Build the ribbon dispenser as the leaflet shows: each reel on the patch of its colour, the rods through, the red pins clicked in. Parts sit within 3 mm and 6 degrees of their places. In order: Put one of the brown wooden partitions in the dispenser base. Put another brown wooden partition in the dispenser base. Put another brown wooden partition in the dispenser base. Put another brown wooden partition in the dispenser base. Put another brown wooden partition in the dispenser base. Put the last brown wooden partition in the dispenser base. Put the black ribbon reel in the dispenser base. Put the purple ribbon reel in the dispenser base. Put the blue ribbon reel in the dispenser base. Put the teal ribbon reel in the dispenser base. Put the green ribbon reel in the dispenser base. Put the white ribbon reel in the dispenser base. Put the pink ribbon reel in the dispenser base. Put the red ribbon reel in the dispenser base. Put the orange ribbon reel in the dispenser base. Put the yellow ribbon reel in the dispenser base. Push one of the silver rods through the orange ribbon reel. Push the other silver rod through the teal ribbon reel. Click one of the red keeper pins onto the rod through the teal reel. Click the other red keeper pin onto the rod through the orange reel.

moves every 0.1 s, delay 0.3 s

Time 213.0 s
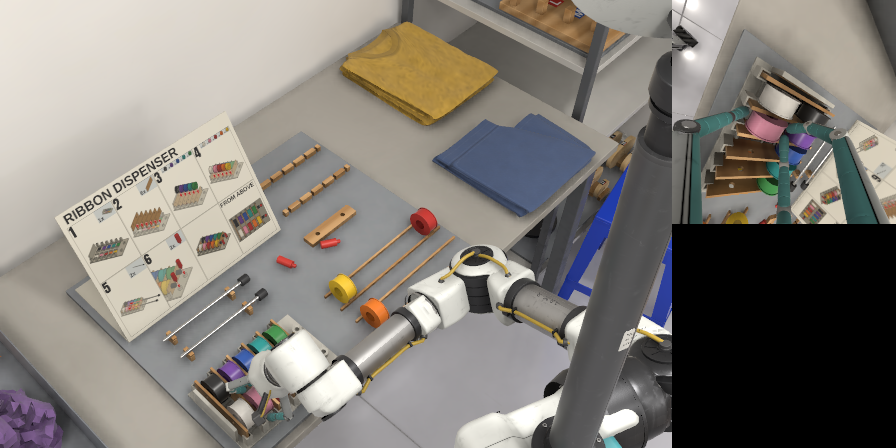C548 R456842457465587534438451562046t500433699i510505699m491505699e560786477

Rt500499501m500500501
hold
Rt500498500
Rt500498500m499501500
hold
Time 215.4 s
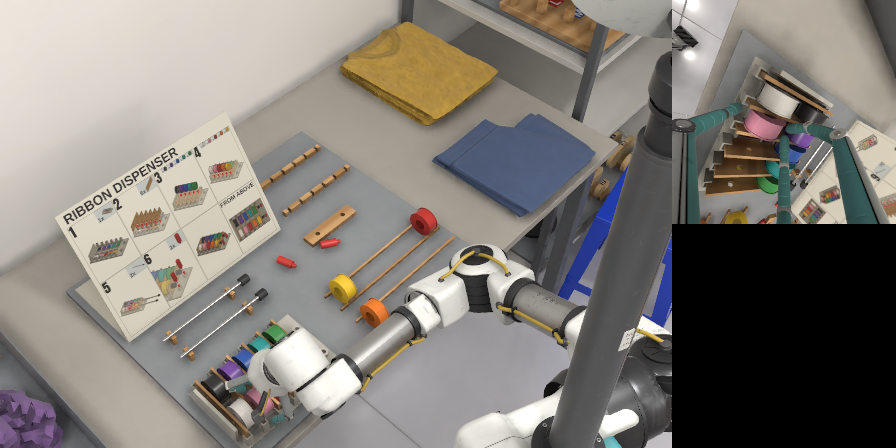C548 R456841457465587534438451562053t500423699i509505699m491506700e560786477

R515476515
R525490531e530493521
R534497544e544495526
R540499551499500499500e553495527
R543499554e558497525
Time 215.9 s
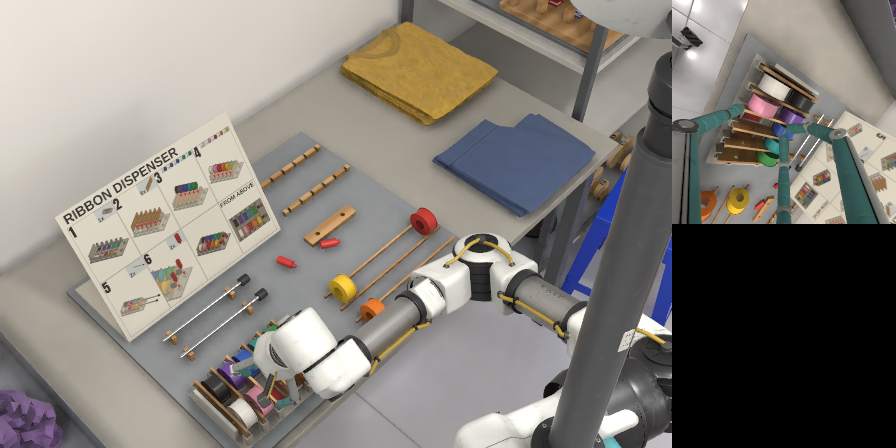C548 R460827459466588534438452562051t500426700i509505699m491505700e560781480

R543499555e559496521
R543499555500500499500e559495518
R542499555e558494515
R542499554500500499500e557494511
R542499555499500499500e556493508
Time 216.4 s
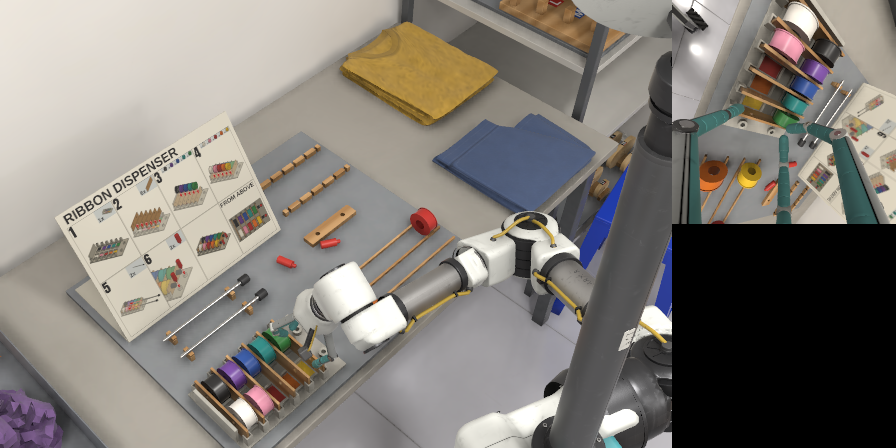C548 R477827481466588533438453562051t500426700i509505699m491505700e582780491

R542499555499500499500e554492505
R543500555e552491503
R543499554500500499500
R543499554500500499500
R543499554
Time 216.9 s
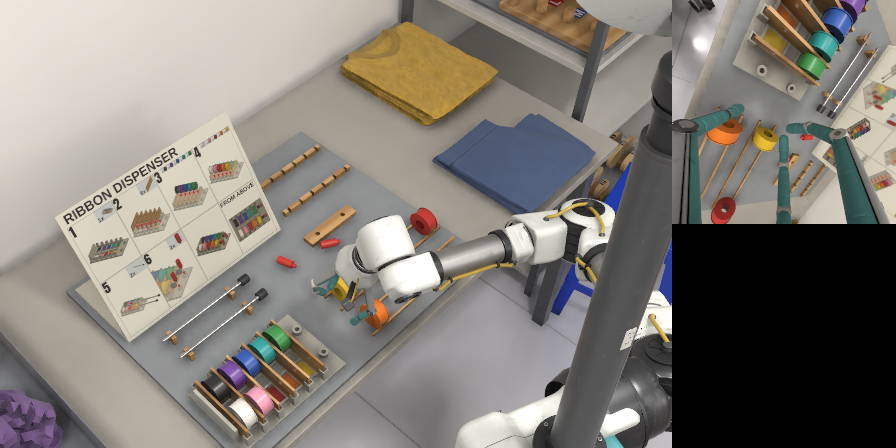C548 R495827505467589532437454563051t500426700i509505699m491505700e606777495

R542499555499500499500
R542499555
R542498555e532488496
R543499555500500499500
R543498555
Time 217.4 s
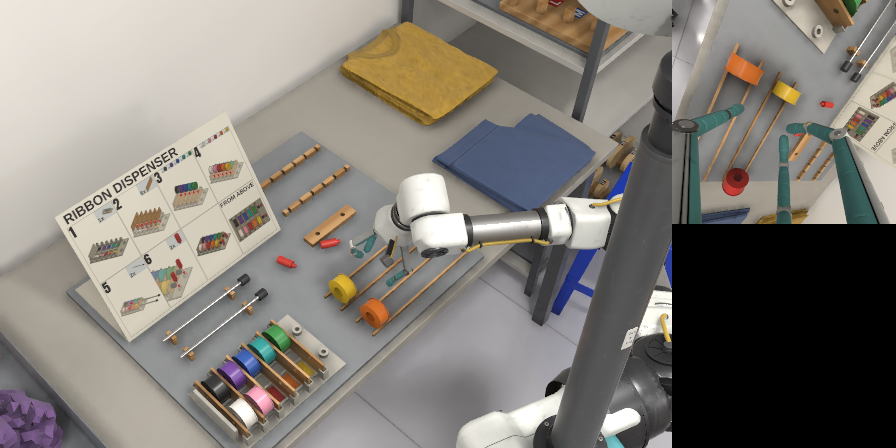C548 R514828529468590531436456563051t500426700i509505699m491505700e626773495

R543499554500500499500
R542499554500500499500
R542501554
R535508546500500499500
R524519531e503502498
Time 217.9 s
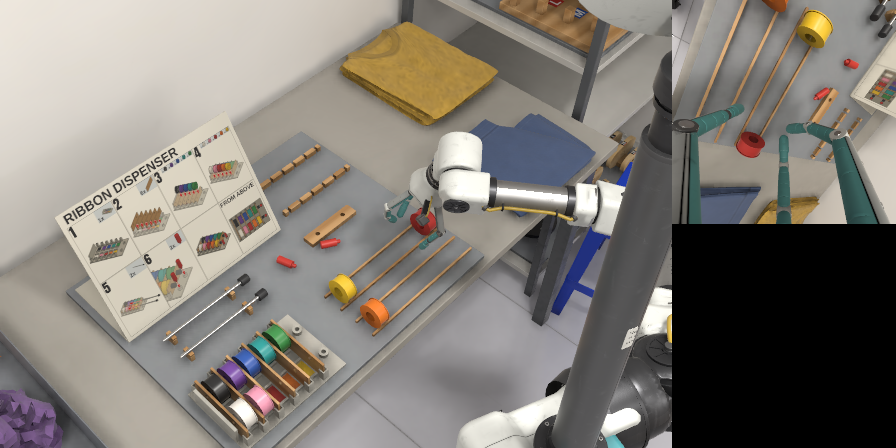C548 R532828553469590530436457563051t500426700i509505699m491505700e637769493

R512522515
R505516504
R501506500
hold
hold
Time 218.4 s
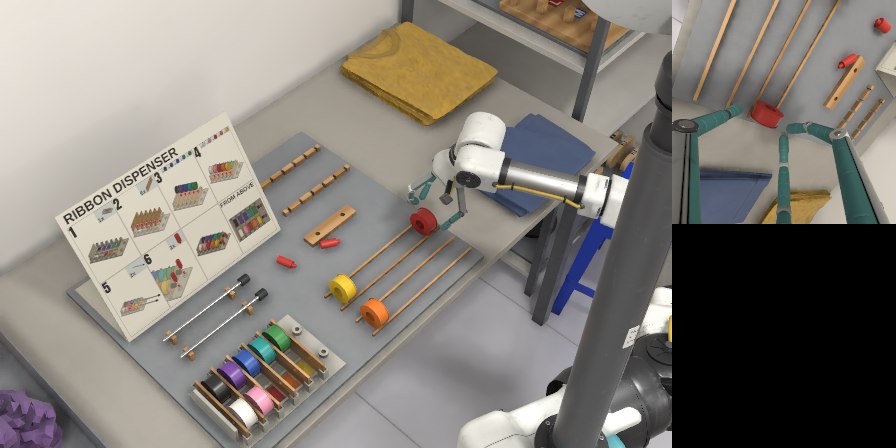C548 R544833568470591530435458563051t500426700i509505699m491505700e640769492

hold
hold
R499498498
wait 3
R496508502
R493518505
R492526506
R493524506
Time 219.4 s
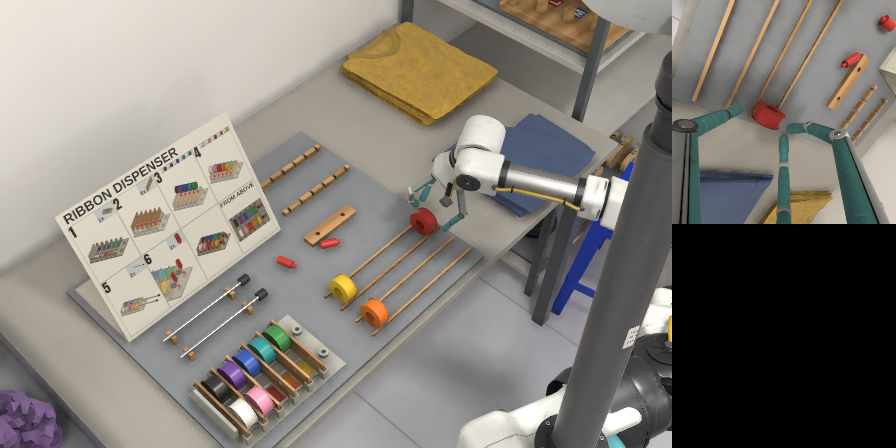C548 R544834568470591530435458563051t500426700i509505699m491505700e640769492

R496515502
R498507500
hold
hold
hold
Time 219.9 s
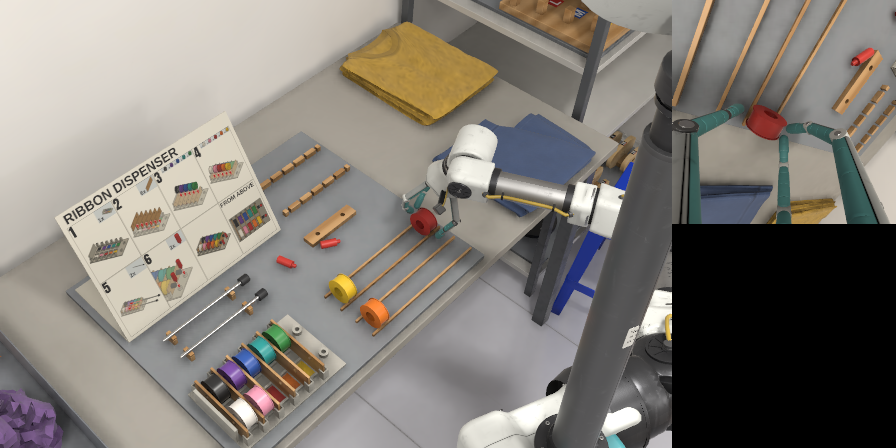C548 R542843571470591530435458564051t500426700i509505699m491505700e636773493

Rt500509501
Rt500511501
Rt500509500
Rt500506499
Rt500505499
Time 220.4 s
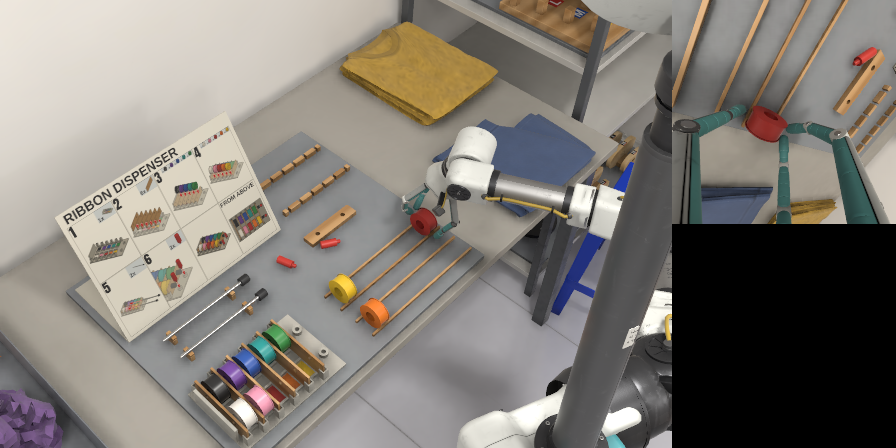C548 R541844571470591530435458563047t500432700i509505699m491505700e636774492

Rt500507500
Rt500509500i501499501
Rt500510500
Rt500511500i500497500m500497499
R499498499i500495499m499495499
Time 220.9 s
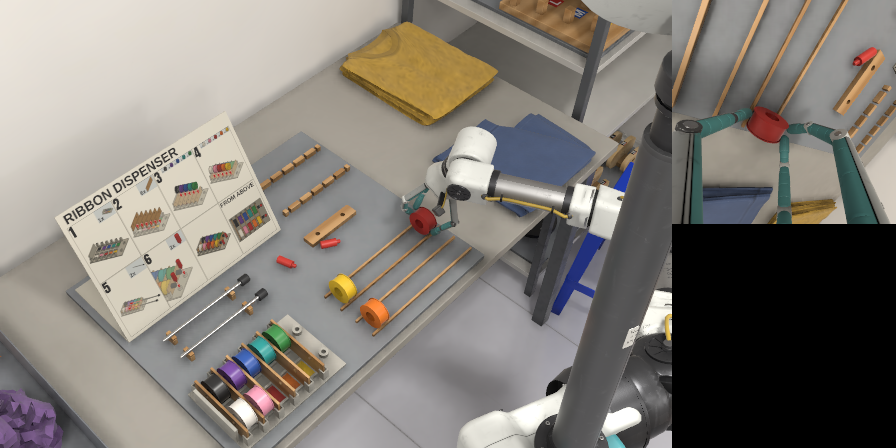C548 R541844571470591530435458563043t500440700i509507699m491506700e636774492

Rt500510500i499493498m499493498
Ri499492498m499491499
hold
hold
R500485498
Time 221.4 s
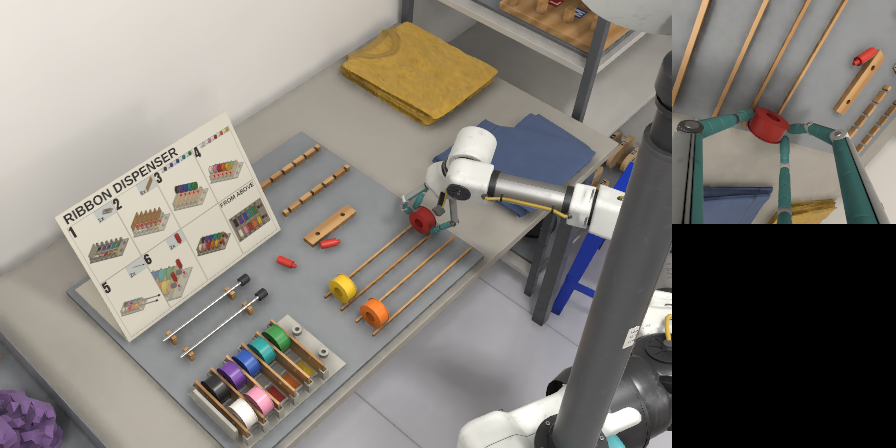C548 R541844571470591530435458563042t500441700i509507700m490507699e636774492

R499470497
R495453493
R489449484500500501500e503480504
R479460471
R470477457
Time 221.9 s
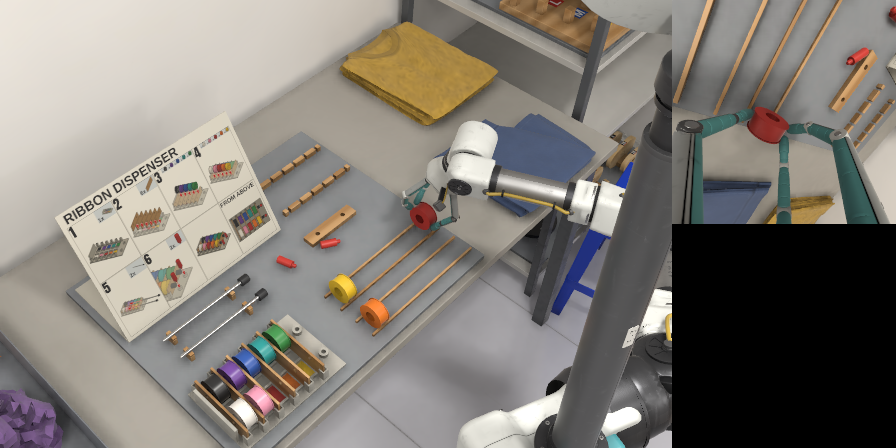C548 R541838571470590530435457563042t500441700i509506699m490506700e636772493

R463491448501500500500
R460497445
R459498445501500501500e485507503
R459498445e482506503
R459498445e478505504
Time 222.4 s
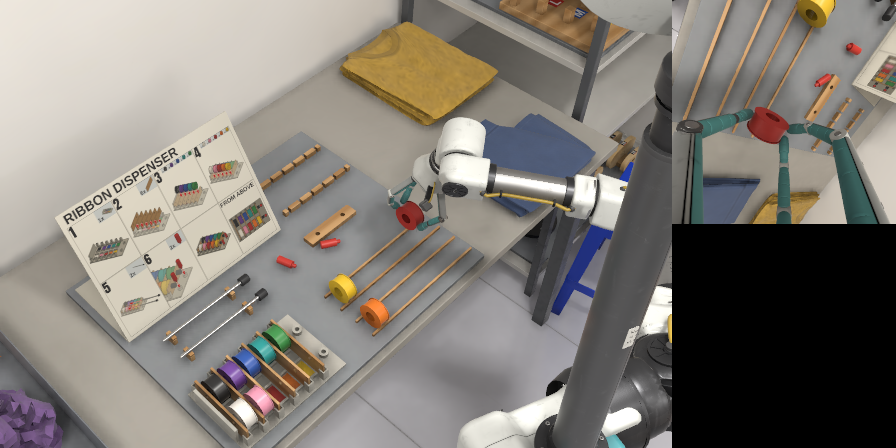C548 R531826556469590531436456563042t500441700i509506699m490506700e636768494

R460498444500500501500
R460499445
R460499445
R460498445500500501500
R460498444
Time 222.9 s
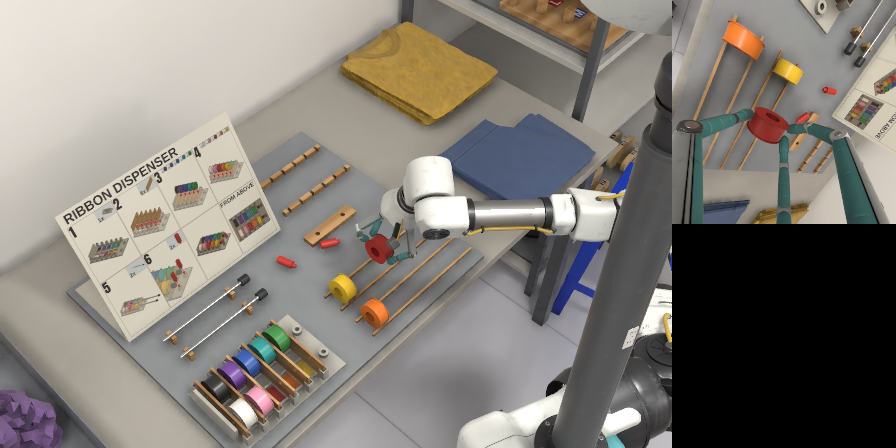C548 R514826533468589532437455563042t500441700i509506699m490506700e627771495

R460499445501500501500e460507500
R460499445e457506499
R460498445e455505497
R460498444e452506495
R460498445501500501500e451506492
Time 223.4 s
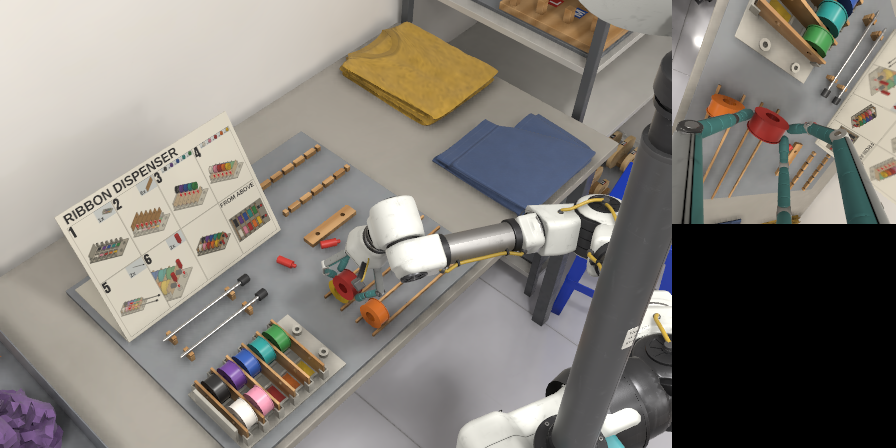C548 R497826510467589532437454563042t500441700i509506699m490506700e612775496

R460499445e450506490
R460499445e449505487
R460499445e448505484
R460499445501500501500e448504481
R462500447e450504479
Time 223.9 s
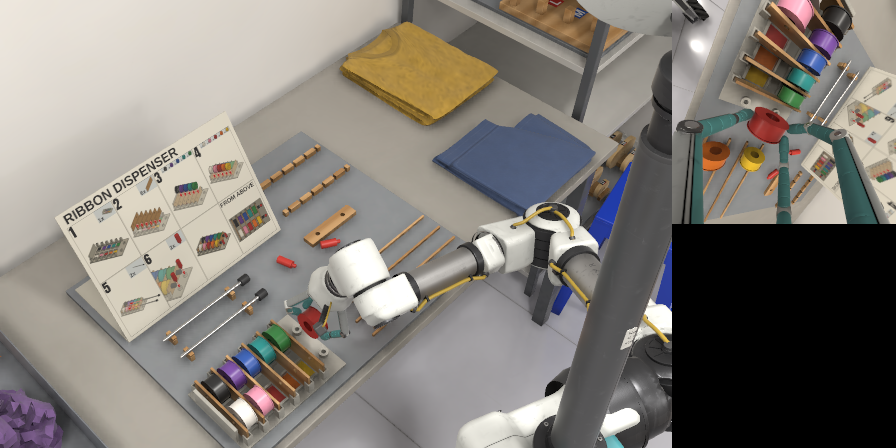C548 R480825487467588533438453562042t500441700i509506699m490506700e591777494

R470507457
R480514471
R490514485
hold
hold
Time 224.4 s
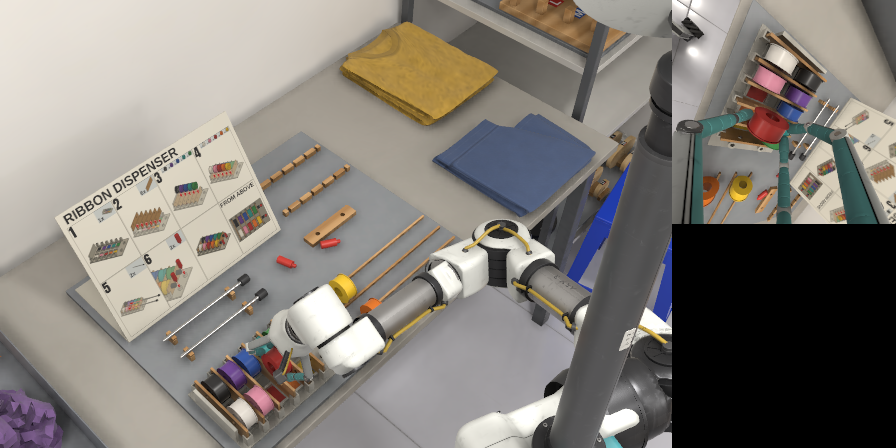C548 R464827466466588534438452562042t500441700i509506699m490506700e569779486

hold
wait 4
R500500500
hold
hold
hold
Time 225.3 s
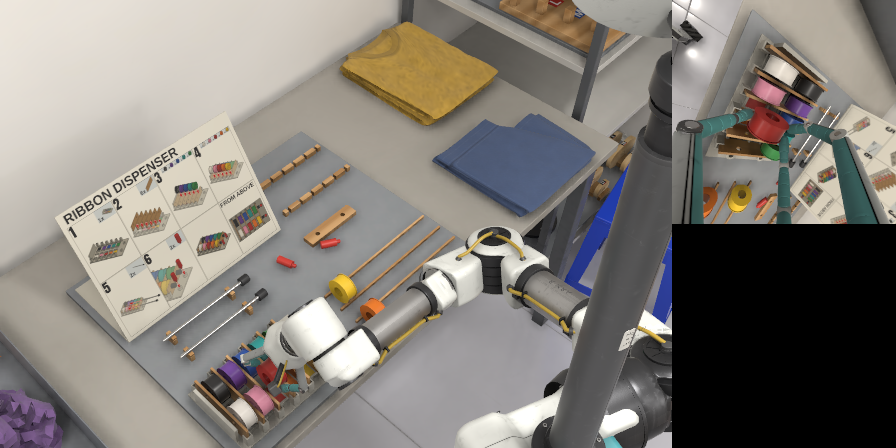C548 R463830464466588534438452562042t500441700i509506699m490506700e566781483

R499503498t500501500i500499500m501499500
R499508498m501500500
R499518498
R499526499i500499500m500499500
R500529499m499499500
R500527499e505511498
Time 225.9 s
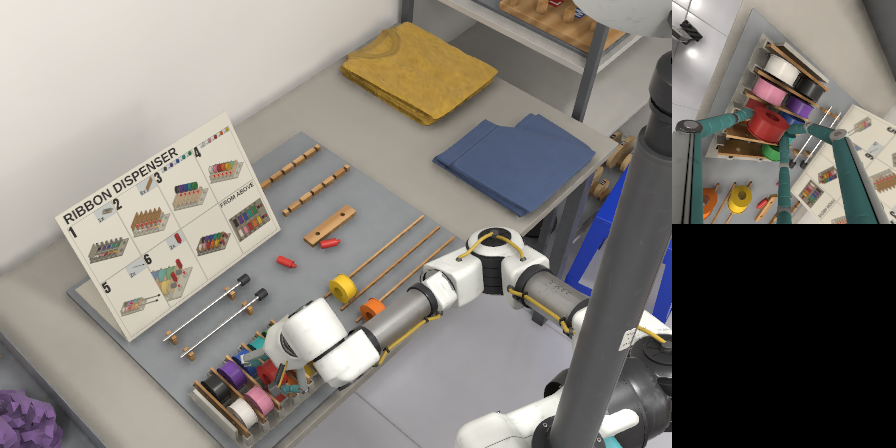C548 R463831464466588534438452562043t500439699i509507700m490507700e566782483

R500517499
hold
hold
hold
hold
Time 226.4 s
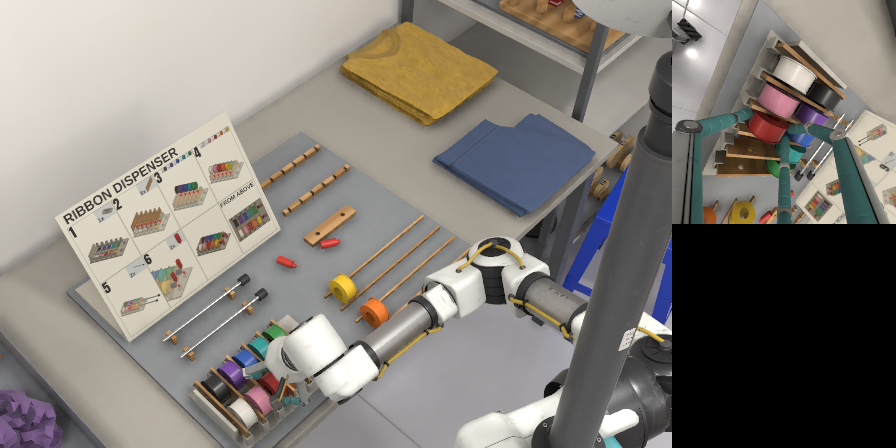C548 R463842464466588534438452562044t500440699i509507700m490507700e568787482

hold
Rt500494499i500497499m501497499
Ri501496499m501495499
Rt500494499i500496499m502495499
Rt500496500i500498500
Ri499500500m500498500
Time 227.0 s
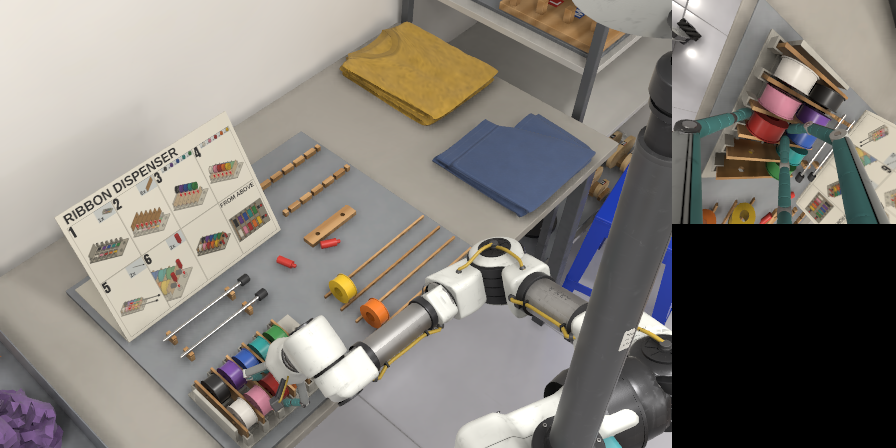C548 R463842464466588534438452562044t500436699i509505699m491506699e568787482

Ri499501501m499500501
Rt500499501i498502501m498502501
Ri499502500m497503501
Rt500498501i500501500
Rt500497500i501500500
Rt500497500i501499500m497500500
Rm498499500
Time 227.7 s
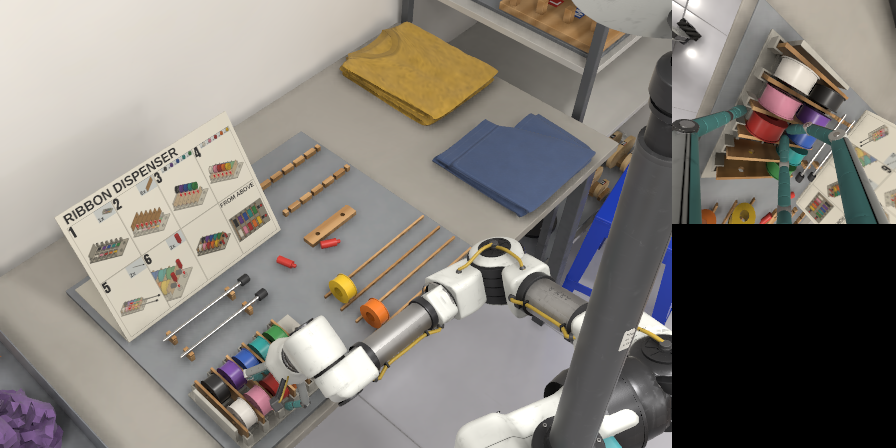C548 R463842464466588534438452562048t500430699i508506700m491506700e568787482

Rm498498500
Rt500498500m498498500
R499499499t500497499m499497500
R498498500t500496499
R499493499m500498501
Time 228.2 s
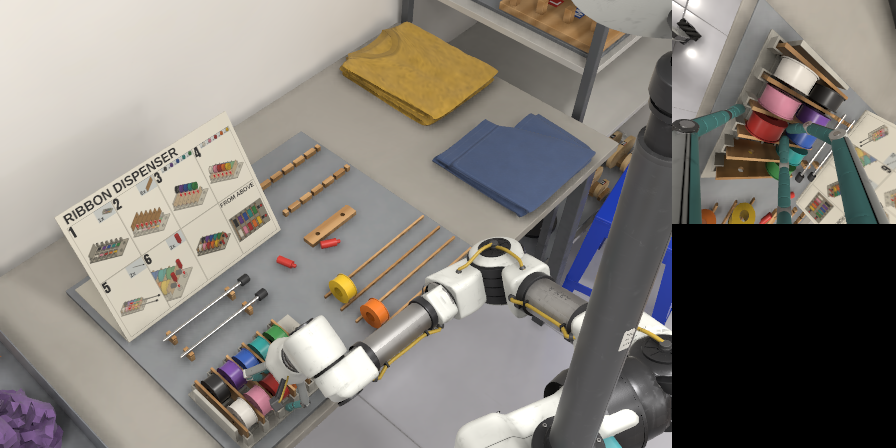C548 R463842464466588534438452562051t500427700i509505700m490506699e568787482

R503481496t500499500m501499501
R506469492t500502501m502501500
R506459492m501502500
R507460497e499481507
R514472508t500501500m499501500
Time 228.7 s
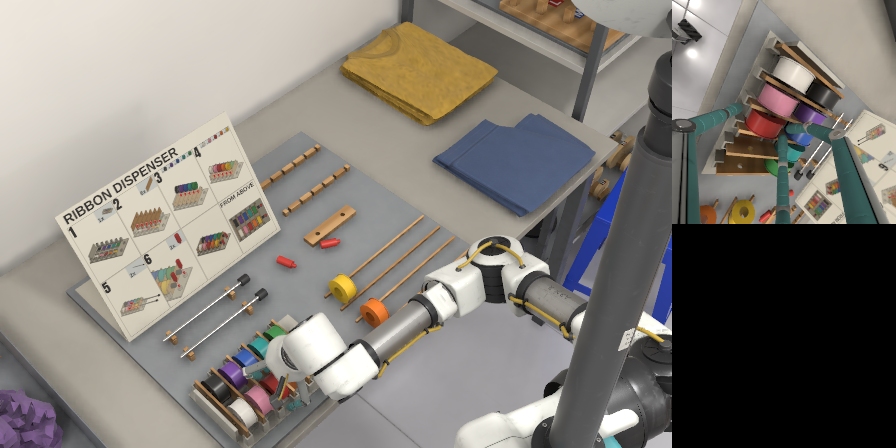C548 R463839464466588534438452562052t500423699i509505700m490504700e568786482

R525486520499500499500
R537496531
R545499539499500498500
R549499543499500498500e560496520
R550500544499500498500e563494518
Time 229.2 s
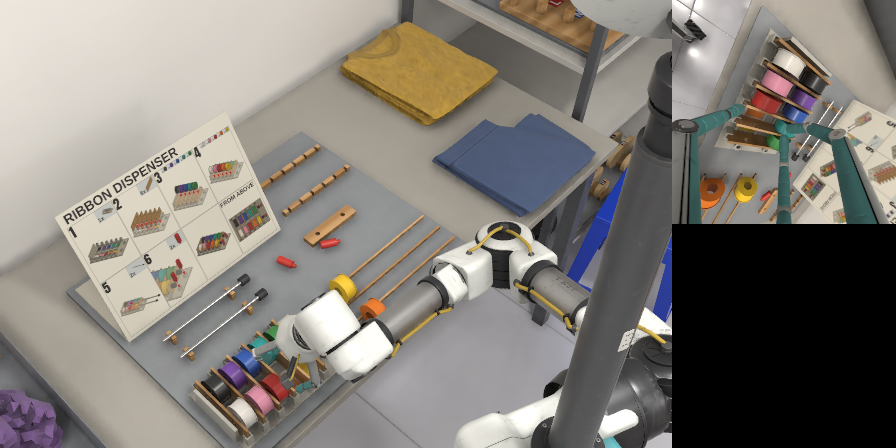C548 R470827467466588534438452562051t500426700i509505700m491505700e571780486

R550499544499500498500e564492515
R550500543499500498500e563493510
R550499543498500498500e563493506
R550500543e563492503
R550502544499500498500
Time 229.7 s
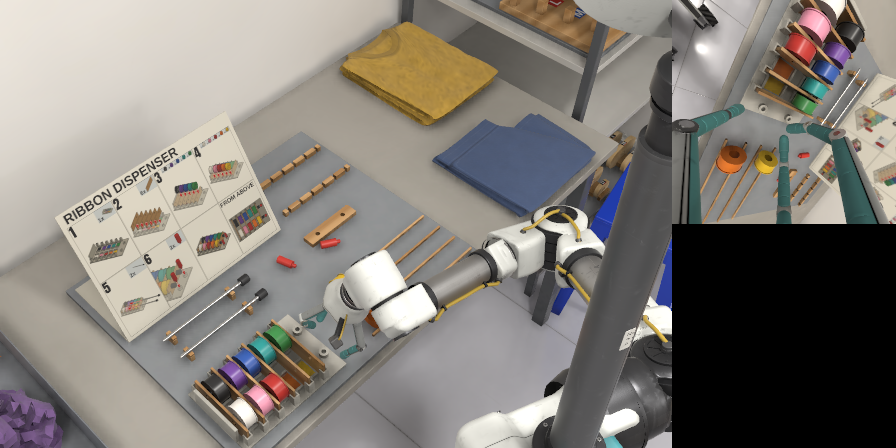C548 R491827485468589532437454563051t500426700i509505700m490506700e595779494

R545507539499500498500
R531516528
R517522514
R506518505
hold
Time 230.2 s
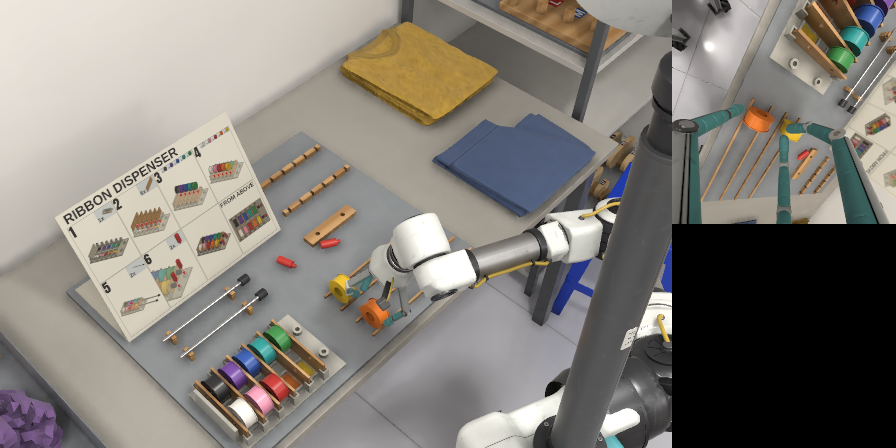C548 R511829504470590530436457564051t500426700i509505700m490506700e621776495

hold
hold
R496510502
R493520505
R492526506
R493524505
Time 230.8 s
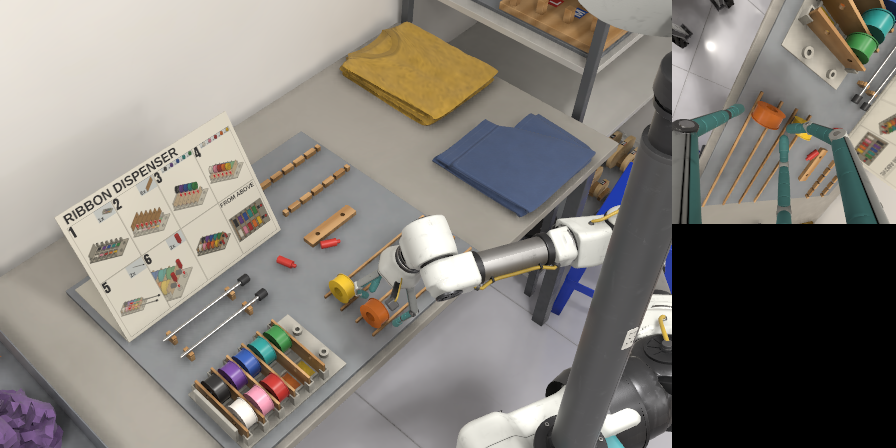C548 R514834506470591530436458564051t500426700i509505700m490506700e626779494

R496516502
hold
hold
hold
R500499499
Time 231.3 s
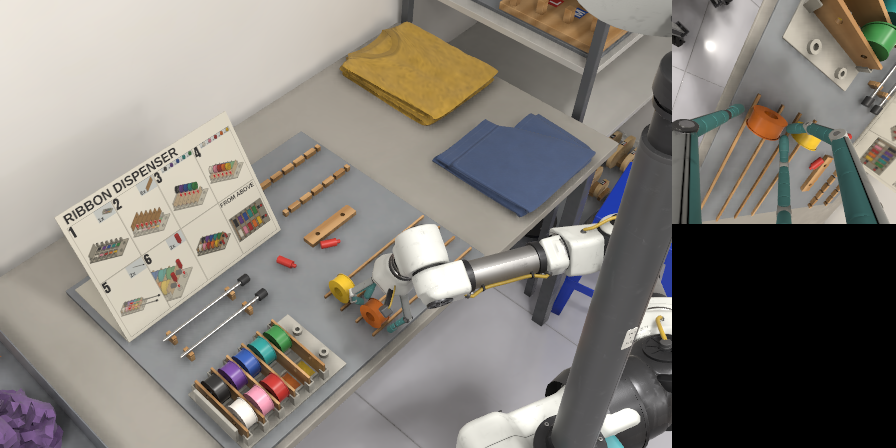C548 R512843508470591530435458564051t500426700i509505700m490506700e624783492

hold
Rt500510501
hold
Rt500509501
Rt500506500
Rt500504499
Rt500503499
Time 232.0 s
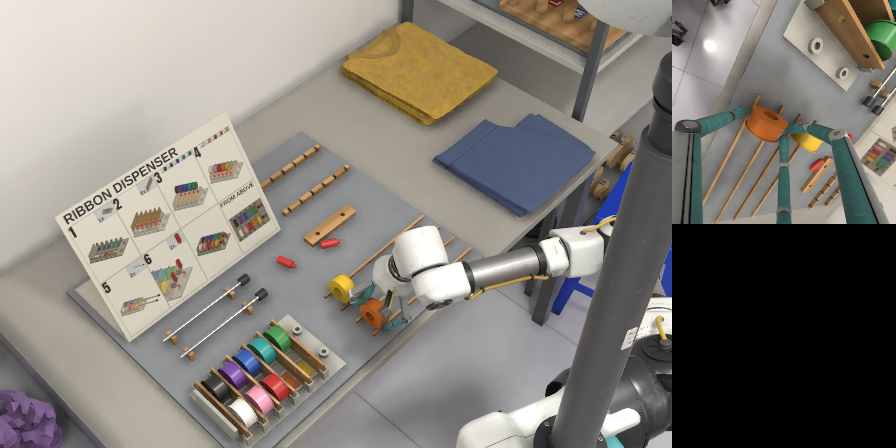C548 R512844509470591530436458564045t500434700i509505700m490506700e624783492

Rt500504499m500499499
Rt500505499i500499499m500498499
Rt500507500i501498499
Rt500509500i501497499m501496499
Rt500510500i501496499
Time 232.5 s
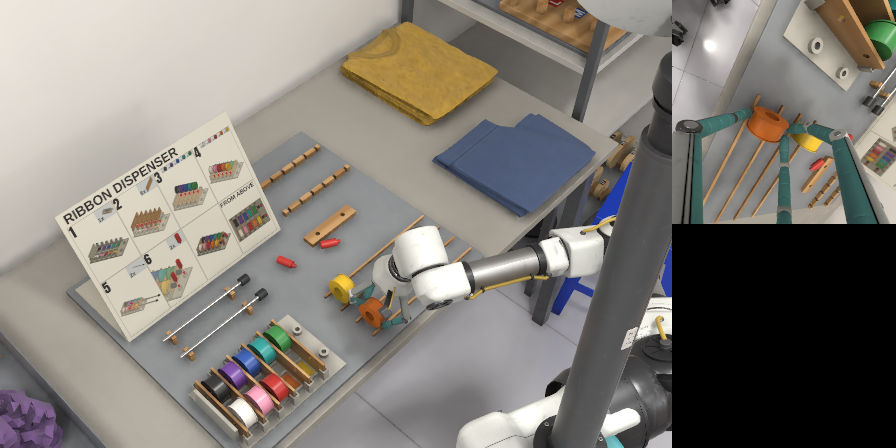C548 R512844509470591530436458564043t500439700i509506700m490506700e624783492

hold
hold
R499484499e502490503
R498468498501500501500e501482506
R492453493
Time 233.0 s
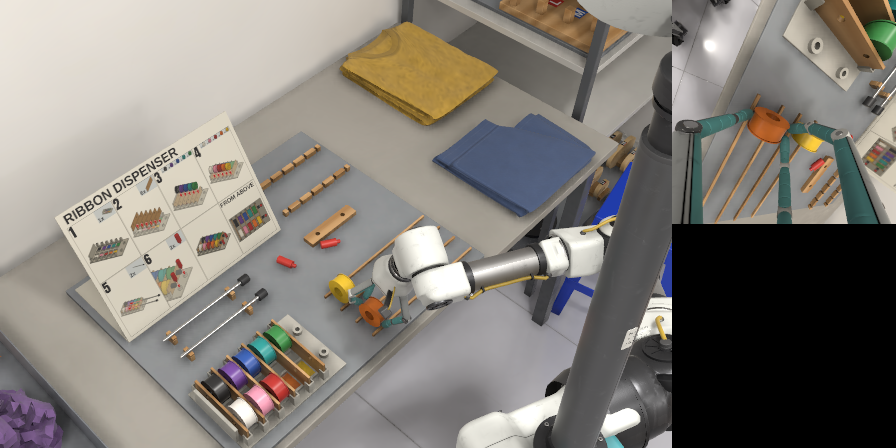C548 R512844509470591530436458564043t500441699i510507699m491507699e624783492

R484450484501500501500
R470461472501500501500
R459477461502500501500
R451491454
R448497452502500501500e440506497
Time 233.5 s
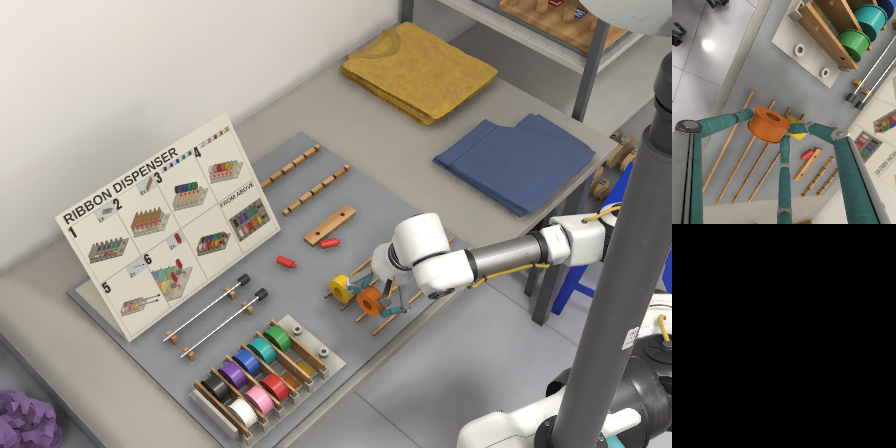C548 R510832507469590531436456563043t500441699i510507699m491507699e622777495

R447498452e439504494
R448498451501500502500e439503490
R448498451501500502500e440503487
R450499453502500502500
R460507462
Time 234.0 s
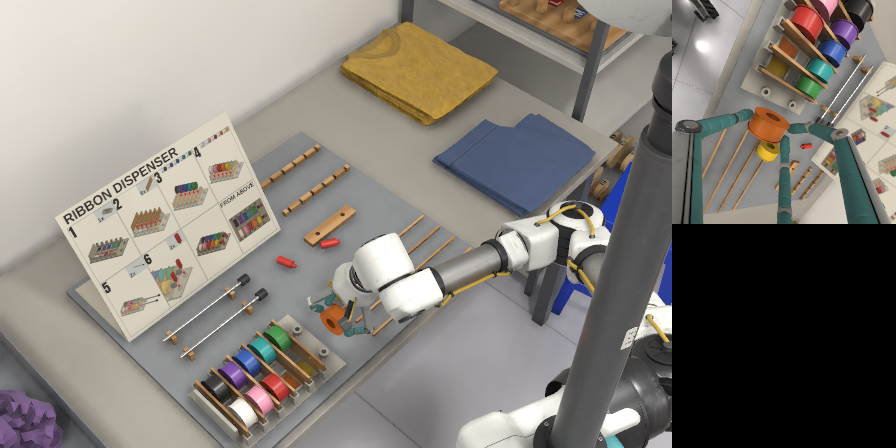C548 R490826490468589532437454563043t500441699i510507699m491507699e598778495

R472513474
R486514486500500501500
hold
hold
hold
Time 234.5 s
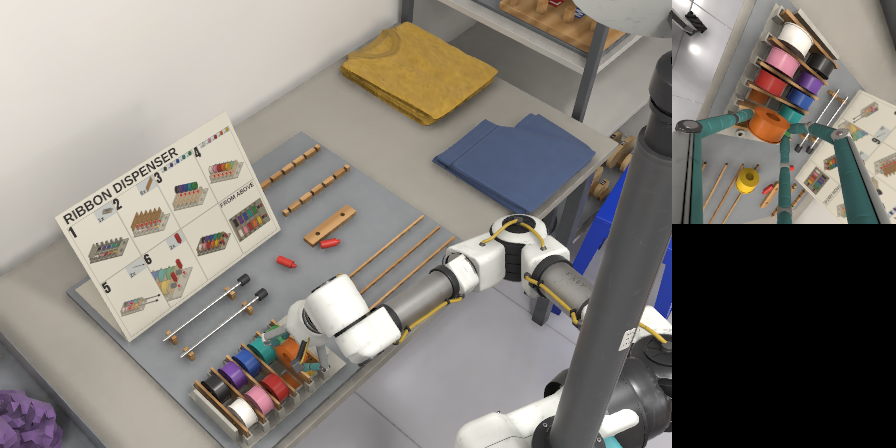C548 R471828472466588534438452562043t500441699i510507699m491507699e576780488

hold
R499504499t500501500i499498500m500498500
R499509499i499497500
R500520499i499496500
R500527499i500496500m500499500
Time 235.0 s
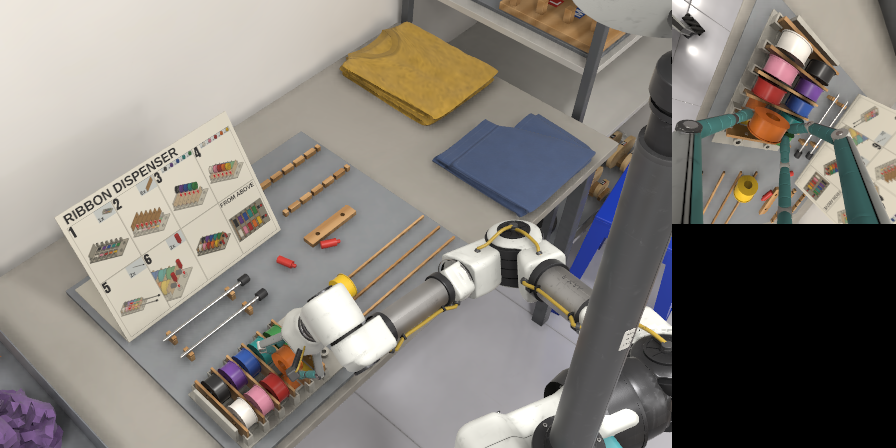C548 R470830471465587534438452562043t500441699i510507699m491507699e575782487

R500530499
R499526499t500502500e503510497
R500516499
R500507498
hold
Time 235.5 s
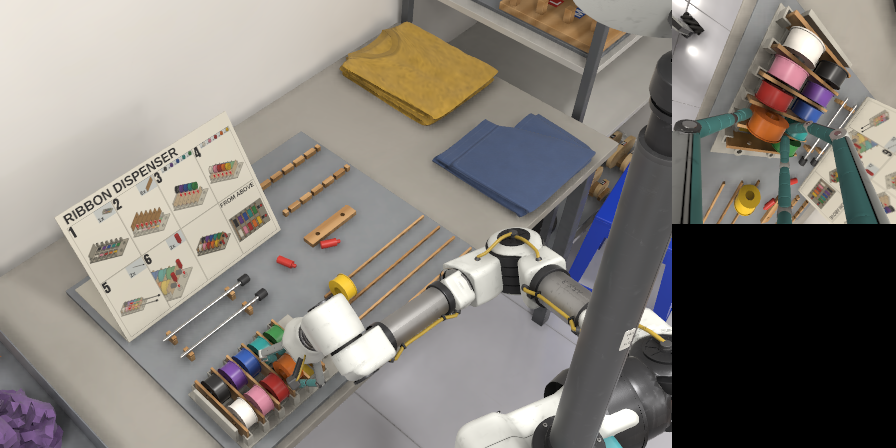C548 R470838471466588534438452562043t500439699i510506700m491507700e576786486

hold
hold
R499500499
Rt500494500i499500500m499498500
Rm499497500
Rt500494499i499500499m499496500
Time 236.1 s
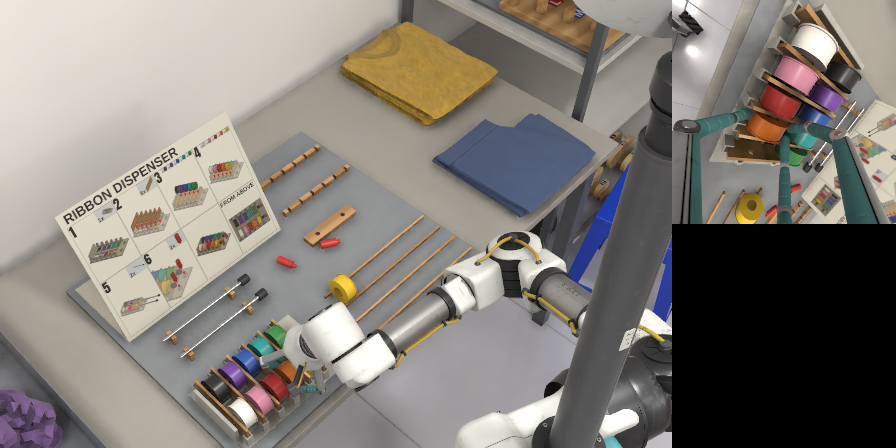C548 R470842471465587534438452562043t500439699i510506700m491507699e577787486

R500500499t500494499
Rt500495499i500499500
Rt500497500i501500501
Rt500498501m497498501
hold
